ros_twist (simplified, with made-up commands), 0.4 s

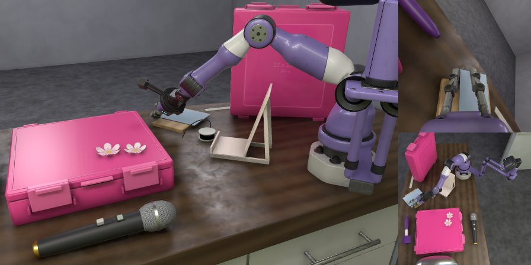R 533 -96 38, 69 -50 -52, -7 -76 64, 21. Camera 43 792 435, 33 -84 -42, -93 -37 0

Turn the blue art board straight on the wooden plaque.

twist: {linear: {x: 0.003, y: 0.027, z: 0.004}, angular: {x: 0.00, y: 0.00, z: 0.00}}
gripper: {position: 0.022}
